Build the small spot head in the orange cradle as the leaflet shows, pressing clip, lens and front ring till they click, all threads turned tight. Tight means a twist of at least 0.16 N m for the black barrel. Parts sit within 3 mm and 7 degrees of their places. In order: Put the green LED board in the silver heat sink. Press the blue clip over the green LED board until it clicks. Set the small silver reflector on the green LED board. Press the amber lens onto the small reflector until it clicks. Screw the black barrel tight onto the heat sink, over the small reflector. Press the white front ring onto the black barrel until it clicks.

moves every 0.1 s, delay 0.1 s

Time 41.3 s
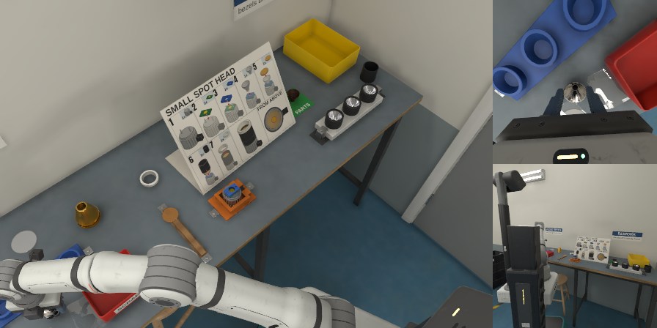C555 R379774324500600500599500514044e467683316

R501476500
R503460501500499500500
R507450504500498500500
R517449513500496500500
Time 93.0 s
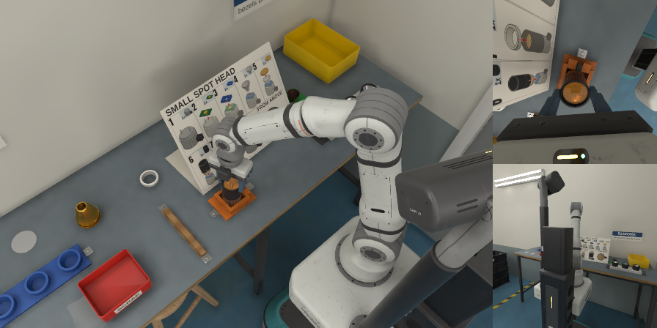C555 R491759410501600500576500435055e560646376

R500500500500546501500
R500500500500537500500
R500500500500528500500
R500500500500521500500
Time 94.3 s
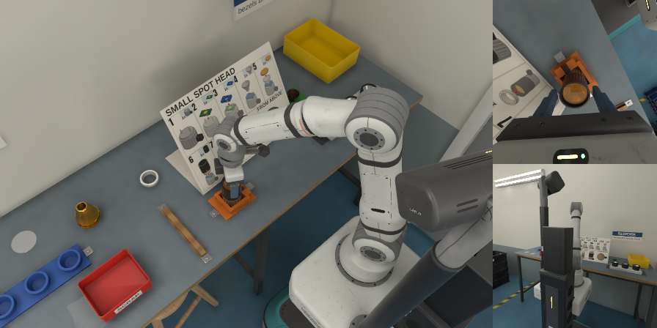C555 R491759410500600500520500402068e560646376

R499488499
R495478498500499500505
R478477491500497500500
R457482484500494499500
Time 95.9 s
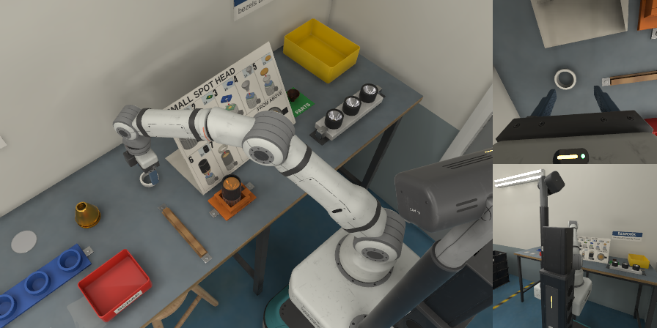C555 R425766424500600500564500423073e510684393

R496511506
hold
hold
hold
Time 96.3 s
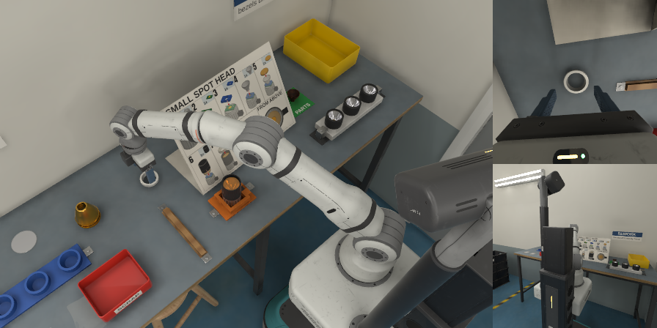C555 R424770427501600500566499425073e508686394

R503507500
R506514501500500501500
R505518501
R503517501
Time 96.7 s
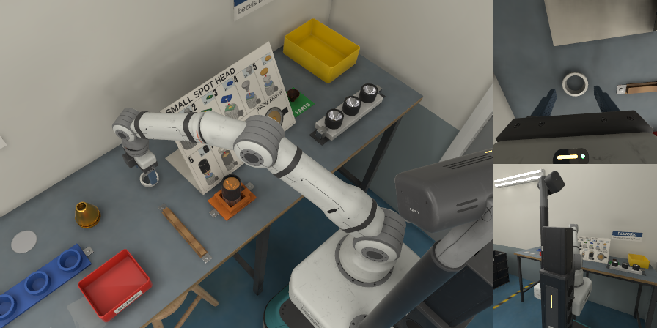C555 R425775427500600500566500425073e508686395

R501514500
R500508500
R500504500
hold
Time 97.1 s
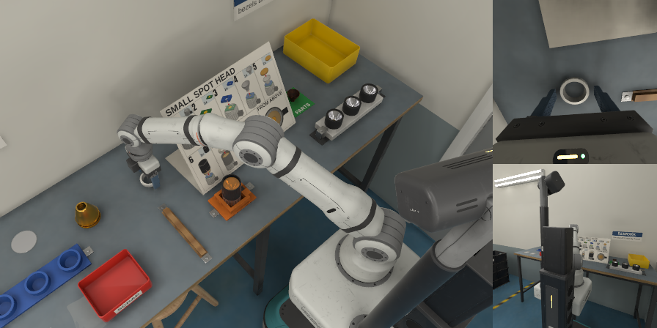C555 R426779427500600500566500425073e508687395

hold
R501499500500500500460
R500499500500500500460
R500499500500500500460
R500500500500500500460
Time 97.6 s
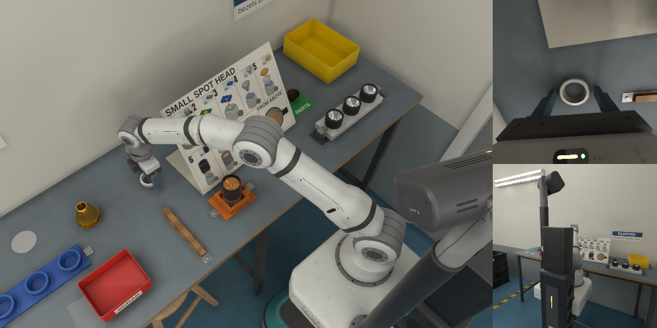C555 R426779427500600500566500425062e508687395

R500500500500500500460
R500500500500500500490
R500500500500500500490
R500500500501500500490
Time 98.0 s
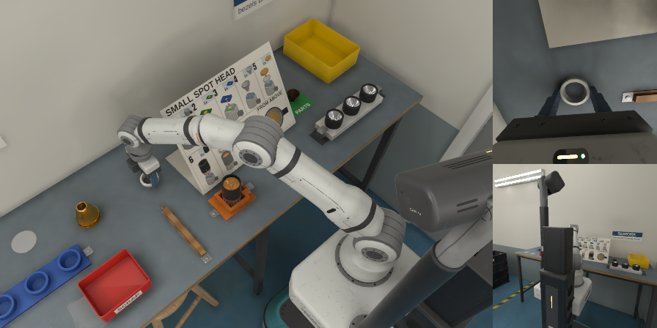C555 R426779427500600500566500425056e508687395

hold
R500500500500500500500
hold
hold
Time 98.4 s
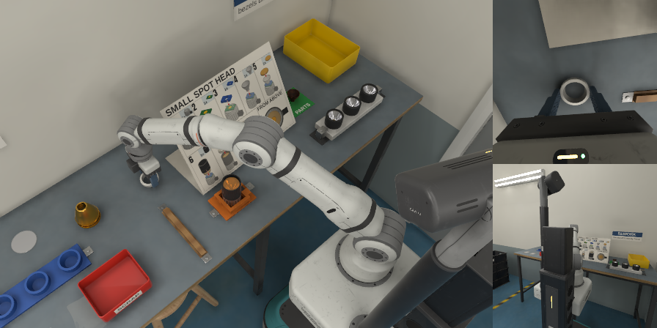C555 R426779427500600500566500425056e508687395

hold
R501489499
R501475499
R501457499
R502445498
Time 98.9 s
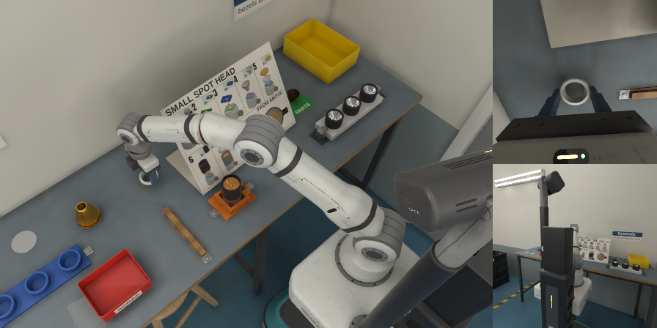C555 R426772427500600500566500425056e510683394

R509441491
R518445481
R529459469
R538475461
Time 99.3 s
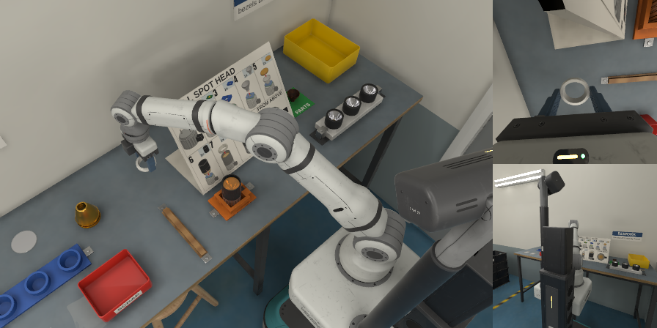C555 R433746419499600500566501425056e520670388

R545487459
R549494461
R554498471
R559499483
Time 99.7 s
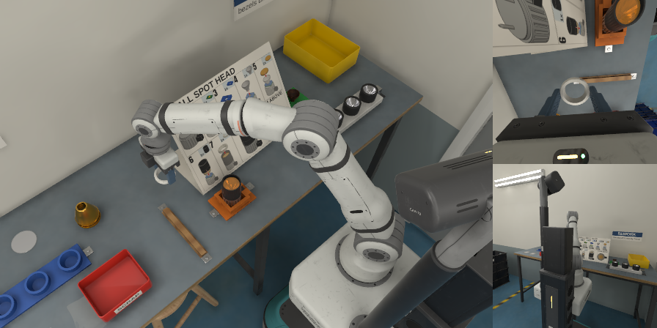C555 R454743403499600501566501425056e540654378

R562500499
R561501510
R557502516
R551504517
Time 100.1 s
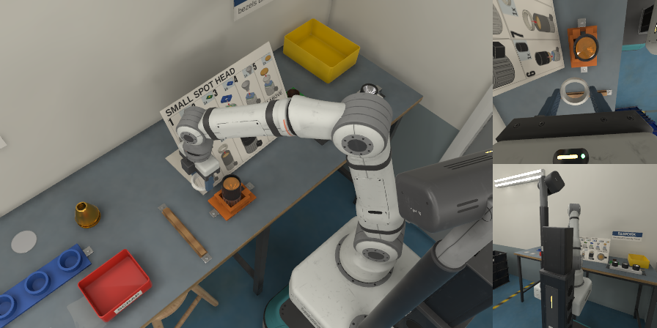C555 R477743404499600500566501425056e561646374

R536508514
R520510509
R508507504
hold
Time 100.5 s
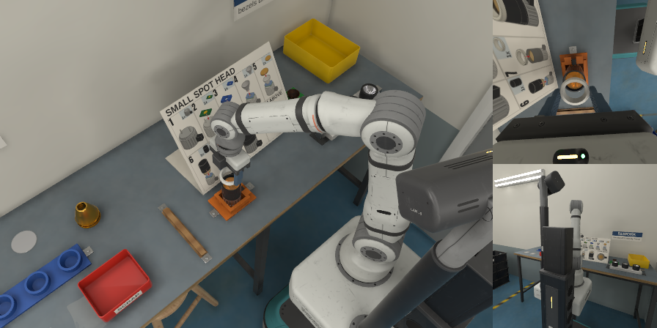C555 R491746409500600500566500425056e567644373

hold
hold
hold
hold
R500507501
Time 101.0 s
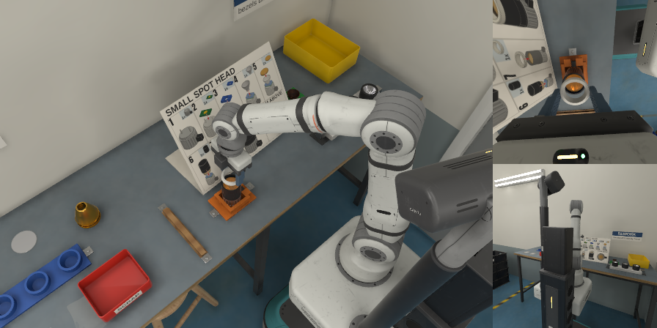C555 R491746409500600500566500425056e567644373

R499515502
R499517502
R499514501
R500510501
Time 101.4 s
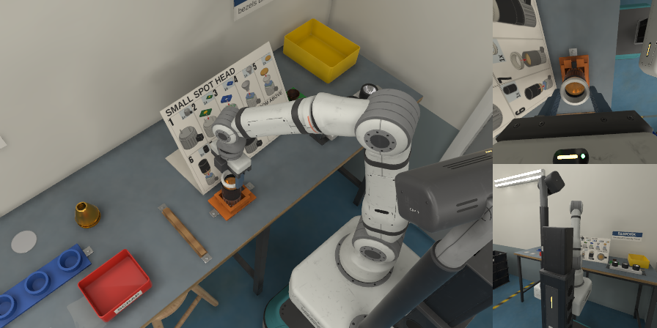C555 R490752410500600500566500425056e563645375

R500508501
hold
R500502500
hold
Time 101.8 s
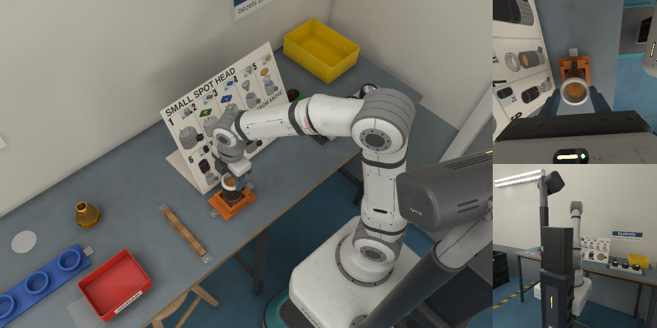C555 R491754410500600500566500425056e562645375

hold
hold
R500506500
R500509500
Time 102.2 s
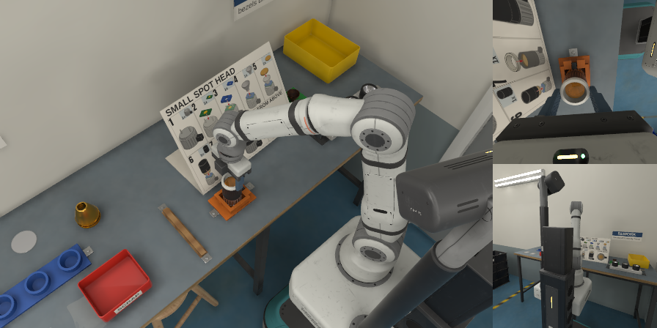C555 R491754410500600500566500425056e562645375

R500511500
R500513500
R500514500
hold
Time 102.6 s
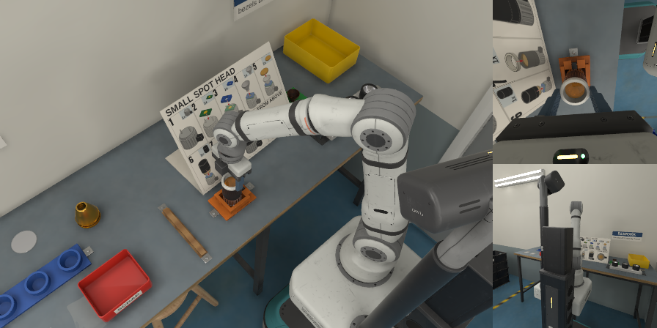C555 R491754410499600500566501425056e562645375

hold
hold
R500506500
R500501500
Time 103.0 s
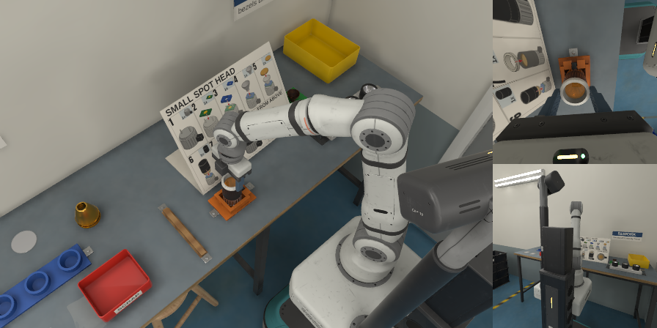C555 R491755410499600500566500425055e562646375

R500500500
R500500500500500500513
hold
hold
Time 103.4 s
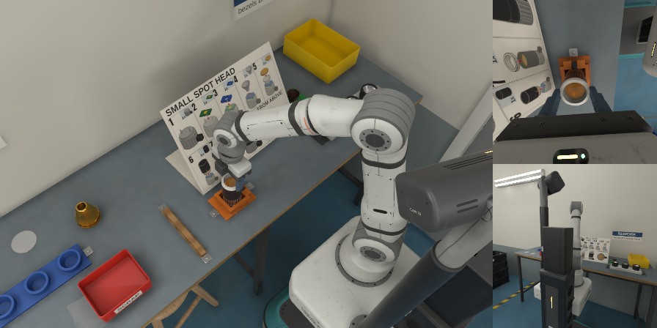C555 R491755410499600500566500425064e563645375

hold
hold
hold
R500489500
R502477499500500500540
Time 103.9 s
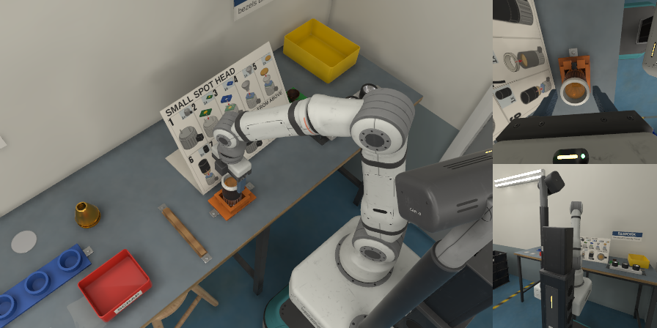C555 R490753410500600500566500425068e563645375

R510464495500500500540
R518457491500500499538
R524456488
R526462488
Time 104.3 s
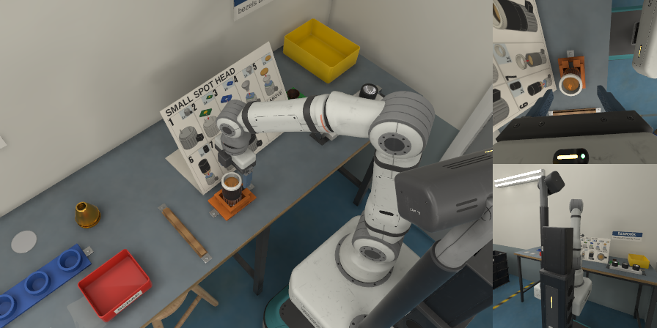C555 R496738407500600500566500425094e576643369

R522473490
R515483493
R507492496
hold
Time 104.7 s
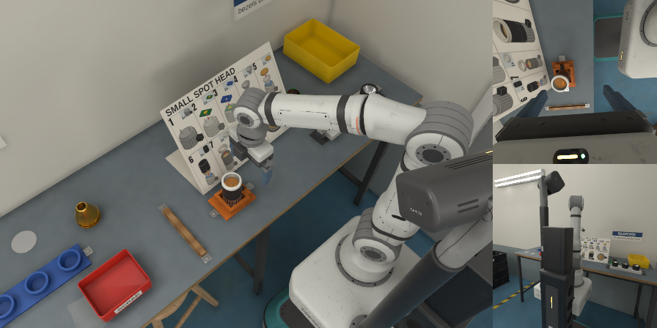C555 R504727404500600500566500425110e585642364

hold
hold
hold
hold
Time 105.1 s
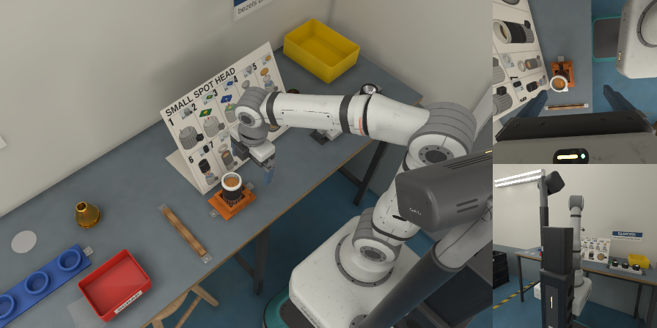C555 R504727403500600500566500425110e585642364

hold
hold
hold
hold
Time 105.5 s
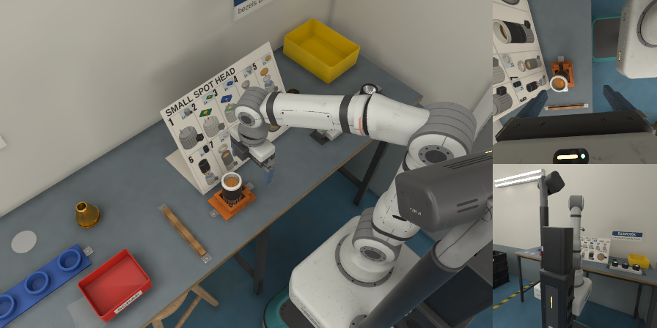C555 R504727403500600500566500425110e585642364

hold
hold
hold
hold
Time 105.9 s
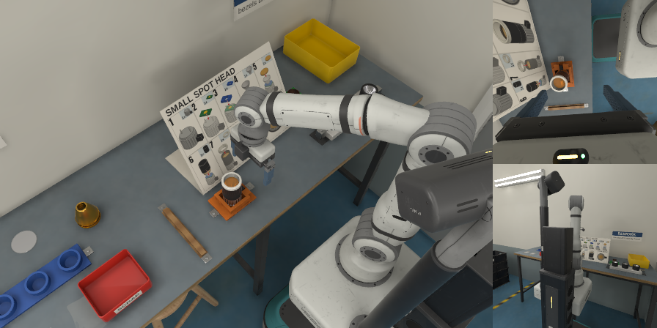C555 R504727403500600500566500425110e585642364

done
